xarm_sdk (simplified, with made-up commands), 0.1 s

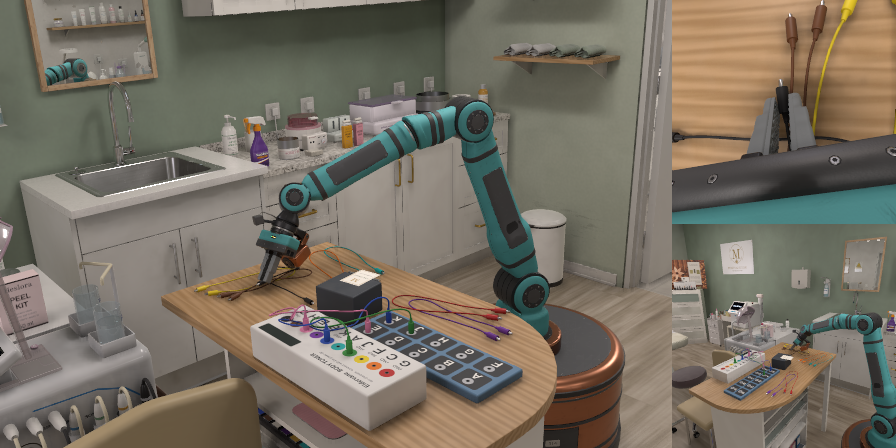R 838 -310 36, 59 5 -81, 7 -100 -1, 12. Base. Camera 1858 1048 740, -65 -69 -32, -71 70 -6
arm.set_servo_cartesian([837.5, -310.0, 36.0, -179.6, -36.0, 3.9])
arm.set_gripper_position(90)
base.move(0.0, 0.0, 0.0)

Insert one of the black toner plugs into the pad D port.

arm.set_servo_cartesian([837.0, -309.9, 63.1, -179.5, -36.0, 3.9])
arm.set_gripper_position(0)
base.move(-0.1, 0.1, 0.0)
